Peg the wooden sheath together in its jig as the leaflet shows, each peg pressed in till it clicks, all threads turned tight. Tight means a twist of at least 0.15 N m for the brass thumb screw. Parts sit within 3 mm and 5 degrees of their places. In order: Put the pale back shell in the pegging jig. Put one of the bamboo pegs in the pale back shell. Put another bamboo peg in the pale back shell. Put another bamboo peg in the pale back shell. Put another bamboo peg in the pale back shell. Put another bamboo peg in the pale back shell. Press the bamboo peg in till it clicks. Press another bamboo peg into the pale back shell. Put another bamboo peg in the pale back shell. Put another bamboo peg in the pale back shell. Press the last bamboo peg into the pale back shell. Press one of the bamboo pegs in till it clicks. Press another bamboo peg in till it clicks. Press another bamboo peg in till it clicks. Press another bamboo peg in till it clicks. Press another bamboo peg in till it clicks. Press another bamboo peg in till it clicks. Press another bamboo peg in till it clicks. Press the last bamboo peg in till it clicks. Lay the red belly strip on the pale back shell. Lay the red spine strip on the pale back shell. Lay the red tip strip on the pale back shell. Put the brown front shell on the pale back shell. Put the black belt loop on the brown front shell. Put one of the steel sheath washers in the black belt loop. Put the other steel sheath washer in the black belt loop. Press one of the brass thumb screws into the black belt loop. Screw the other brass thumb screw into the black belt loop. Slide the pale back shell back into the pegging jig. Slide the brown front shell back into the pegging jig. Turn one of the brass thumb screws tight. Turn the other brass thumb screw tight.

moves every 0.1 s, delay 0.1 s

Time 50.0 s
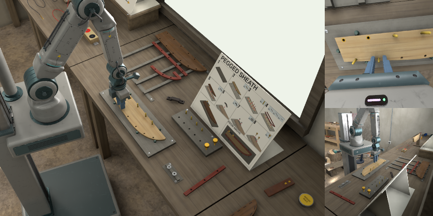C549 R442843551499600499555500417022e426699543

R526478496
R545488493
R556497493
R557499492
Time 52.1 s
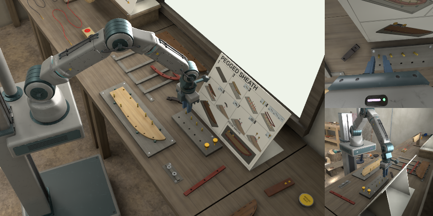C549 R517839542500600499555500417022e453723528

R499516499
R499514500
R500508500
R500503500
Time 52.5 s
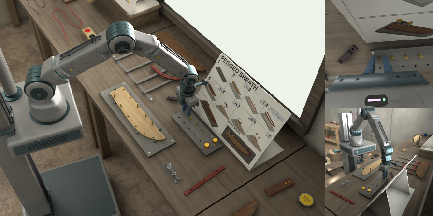C549 R517845541499600499555500417022e454726528

hold
R500500500500500500478
R500500500
hold
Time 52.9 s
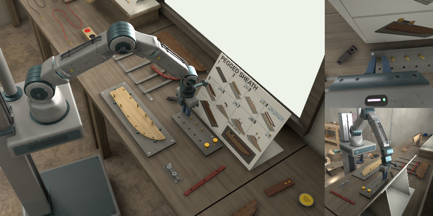C549 R517846541500600499555500417005e455726528

hold
R500498500
R500487500
R497476500
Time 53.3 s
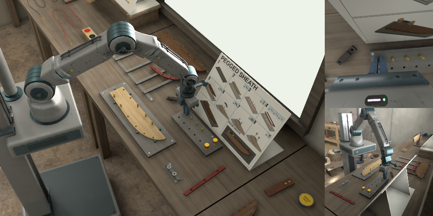C549 R517846541500600499555500417005e455726528

R482472499
R466477497
R453486496
R448495496
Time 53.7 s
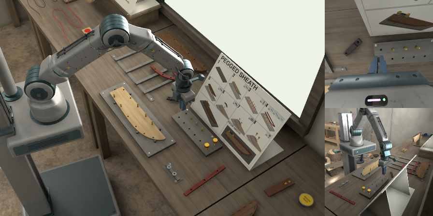C549 R510836541500600499555499417005e448716527

R446500496
R446500496
R445499496
R445500496
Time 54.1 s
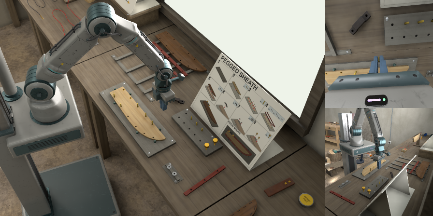C549 R489835539500600499555499417005e438705527

R446500496
R446500496
R447501496
R451504496
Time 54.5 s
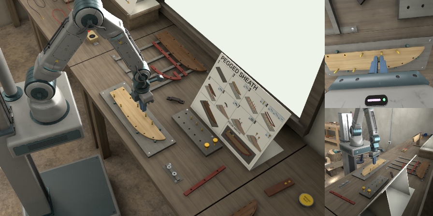C549 R466834537500600500555500417005e428697527

R467511498
R483516499
R495513499
hold
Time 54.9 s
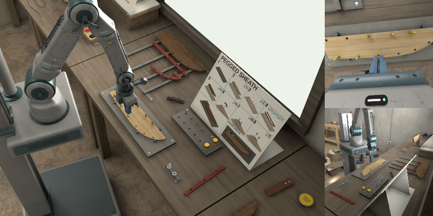C549 R451838536500600499555500417005e426695529

hold
hold
R500502501
R500505501
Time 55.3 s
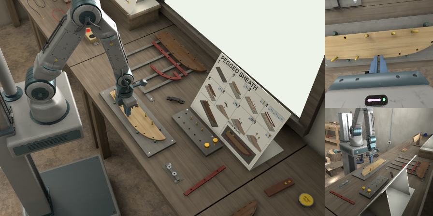C549 R451840536500600499555500417005e427696529

R500506501
R501505500
R500505500
R500506500
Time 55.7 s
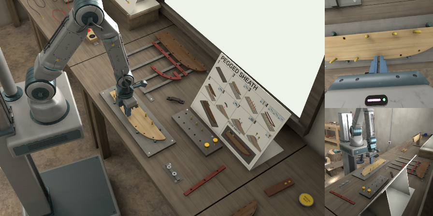C549 R451842536500600499555500417005e429698530

R500508500
R500510500
hold
hold
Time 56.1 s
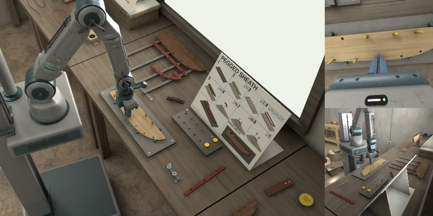C549 R451843536500600499555500417005e431699531

hold
hold
R500501499
R500500499500500500517
hold
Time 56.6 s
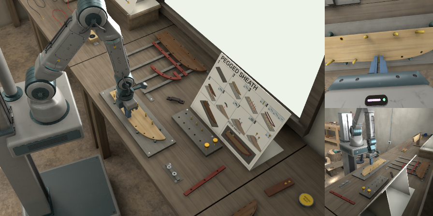C549 R451844536500600500555500417005e431700531

hold
hold
R500497500
R502487500
R507477500
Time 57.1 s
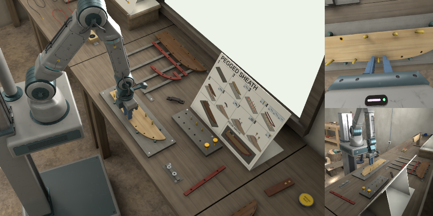C549 R451844536500600499555500417022e431699531

R524479499
R542487498
R553495497
R555498497
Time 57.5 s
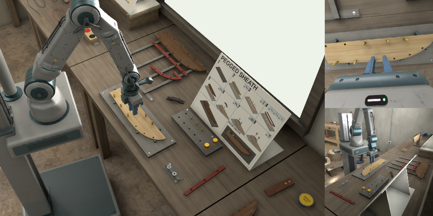C549 R460836536500600499555500417022e428696527

R555500498
R556501498
R555501497
R555500497
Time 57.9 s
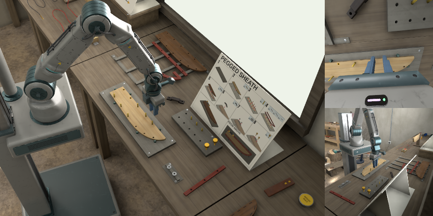C549 R483836535499600499555500417022e437703525

R555500497
R555500498
R554500498
R551501498
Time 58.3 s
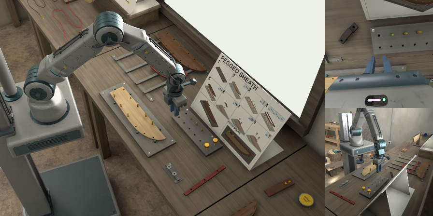C549 R506836534499600499555500417022e447714523

R537506498
R522510498
R509508499
hold
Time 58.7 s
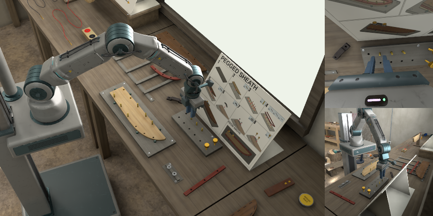C549 R522838533499600499555500417022e454725523

hold
hold
hold
R500507500
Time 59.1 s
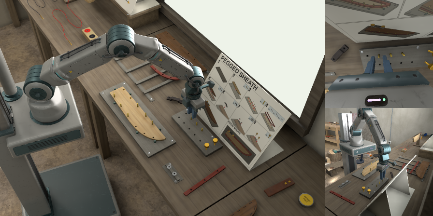C549 R523839533500600499555500417022e455725523

R500513500
R500516500
R500514500
R500508500
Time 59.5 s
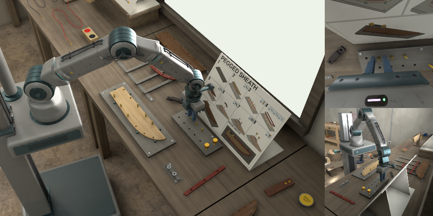C549 R523844533500600499555500417022e456728523

hold
hold
R500500500500500500478
hold
hold
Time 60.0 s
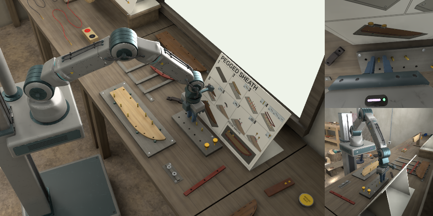C549 R523845533500600499555500417017e457729523

hold
R500494500
R499483500
R491474498
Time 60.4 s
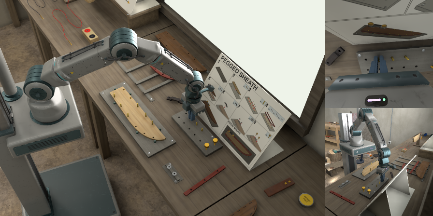C549 R523845533500600499555500417005e457729523

R476473496
R462480493
R453490491
R449498491
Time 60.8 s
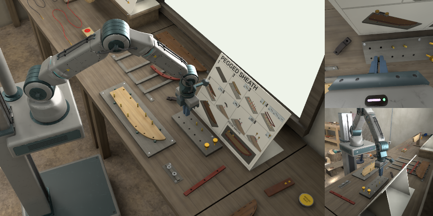C549 R514835531500600499555499417005e449717522

R448500491
R448500491
R448500490
R449500490
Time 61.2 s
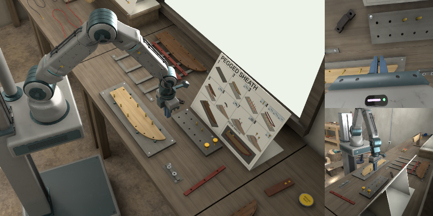C549 R493834528500600499555499417005e440706520

R449500490
R449501491
R451503491
R462507493
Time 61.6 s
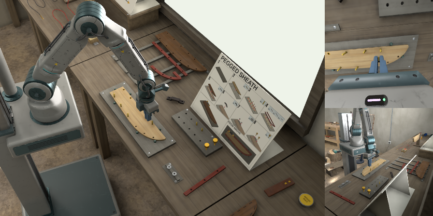C549 R472835523500600500555500417005e431698519

R478514496
R491514498
R497508500
hold
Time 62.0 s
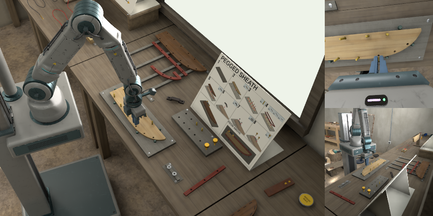C549 R461839521500600500555500417005e430698518

R500500500
hold
hold
R500502500
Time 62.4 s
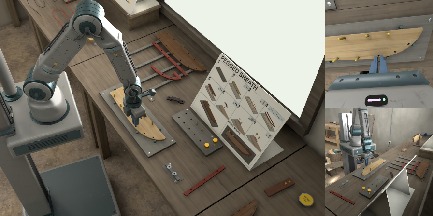C549 R461840521500600499555500417005e431698518

R500505500
R501506500
R501505500
R500506500
